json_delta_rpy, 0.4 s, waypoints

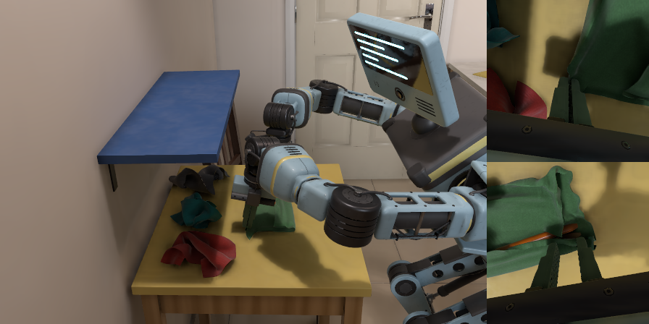R 562 -85 43, 1 1 -100, 0 -100 -1, 24. L 646 111 31, 22 1 -98, -98 0 -22, 2. Base. Camera 561 1156 715, 8 -90 -44, -100 -6 -5

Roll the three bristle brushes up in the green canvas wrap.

{"right": {"position": {"x": 22.1, "y": 1.6, "z": 15.1}, "rotation": {"roll": 0.1, "pitch": -1.8, "yaw": 0.0}, "grip": 0.25}, "left": {"position": {"x": 0.1, "y": 0.0, "z": -0.1}}}
